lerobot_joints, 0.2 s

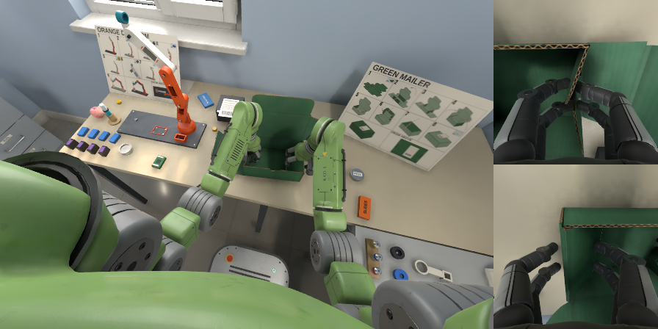R joints -10 -12 55 69 141 124 50, 526 -94 58, 19 12 -97, -16 98 9, 52, tips 18 -34 147, 18 34 147, -18 35 147, -18 -33 147. L joints -11 -4 49 64 128 137 53, 513 112 35, 2 -1 -100, -7 100 -1, 0, tips 18 -1 137, 18 -14 143, -18 -7 139, -18 7 139. Torso joints 636. Base. Camera 95 16 726, 48 12 -87, 24 -97 0
{"right_j1.pos": -10.4, "right_j2.pos": -11.5, "right_j3.pos": 55.1, "right_j4.pos": 68.7, "right_j5.pos": 141.5, "right_j6.pos": 124.5, "right_j7.pos": 49.8, "right_grip.pos": 41, "right_thumb_x.pos": 18.1, "right_thumb_y.pos": -34.0, "right_thumb_z.pos": 146.8, "right_index_x.pos": 18.4, "right_index_y.pos": 33.9, "right_index_z.pos": 146.8, "right_middle_x.pos": -18.4, "right_middle_y.pos": 35.0, "right_middle_z.pos": 146.9, "right_ring_x.pos": -18.4, "right_ring_y.pos": -33.4, "right_ring_z.pos": 146.5, "left_j1.pos": -11.2, "left_j2.pos": -3.6, "left_j3.pos": 48.5, "left_j4.pos": 64.1, "left_j5.pos": 128.2, "left_j6.pos": 137.4, "left_j7.pos": 53.1, "left_grip.pos": 0, "left_thumb_x.pos": 18.2, "left_thumb_y.pos": -0.8, "left_thumb_z.pos": 137.5, "left_index_x.pos": 18.4, "left_index_y.pos": -14.4, "left_index_z.pos": 143.4, "left_middle_x.pos": -18.4, "left_middle_y.pos": -6.9, "left_middle_z.pos": 138.6, "left_ring_x.pos": -18.4, "left_ring_y.pos": 7.4, "left_ring_z.pos": 138.7, "t1.pos": 636.4, "forward.pos": 0.0, "left.pos": 0.0, "turn_left.pos": 0.0}

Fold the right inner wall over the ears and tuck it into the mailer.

{"right_j1.pos": -10.4, "right_j2.pos": -11.4, "right_j3.pos": 55.1, "right_j4.pos": 68.6, "right_j5.pos": 141.5, "right_j6.pos": 124.5, "right_j7.pos": 49.7, "right_grip.pos": 42, "right_thumb_x.pos": 18.1, "right_thumb_y.pos": -34.2, "right_thumb_z.pos": 147.3, "right_index_x.pos": 18.4, "right_index_y.pos": 34.6, "right_index_z.pos": 146.6, "right_middle_x.pos": -18.4, "right_middle_y.pos": 34.4, "right_middle_z.pos": 146.8, "right_ring_x.pos": -18.4, "right_ring_y.pos": -33.6, "right_ring_z.pos": 147.1, "left_j1.pos": -11.1, "left_j2.pos": -3.4, "left_j3.pos": 48.5, "left_j4.pos": 63.9, "left_j5.pos": 128.2, "left_j6.pos": 137.3, "left_j7.pos": 53.1, "left_grip.pos": 0, "left_thumb_x.pos": 18.4, "left_thumb_y.pos": -12.6, "left_thumb_z.pos": 129.4, "left_index_x.pos": 18.4, "left_index_y.pos": 1.2, "left_index_z.pos": 137.4, "left_middle_x.pos": -18.4, "left_middle_y.pos": 3.1, "left_middle_z.pos": 133.8, "left_ring_x.pos": -18.4, "left_ring_y.pos": -3.2, "left_ring_z.pos": 133.8, "t1.pos": 636.1, "forward.pos": 0.0, "left.pos": 0.0, "turn_left.pos": 0.0}
